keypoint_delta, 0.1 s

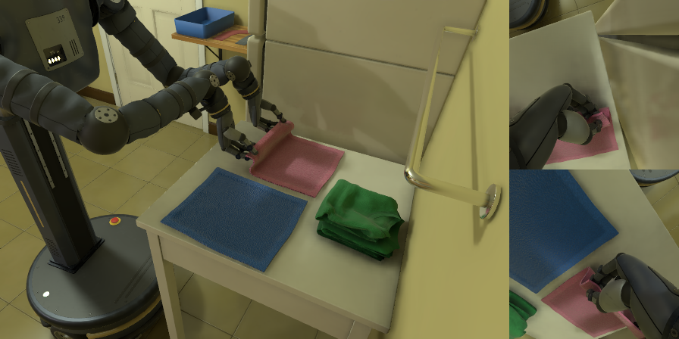R 17 556 792, 88 37 -28, -36 93 11, 0, tips 16 43 123, 21 57 126, 4 55 124, -13 52 122, -28 54 109. L 107 558 970, 92 38 -5, 38 -93 -3, 0, tips 16 -43 122, 21 -58 125, 5 -57 125, -13 -52 122, -28 -54 110. Base. Camera 1422, 2 61 79, 100 -4 0

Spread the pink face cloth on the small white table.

R486504509497509499496508499t501508497i500492498m500499499r500501500l500501500 L486503509495512500497503500t500493498i499508497m499503498r500500500l500500500
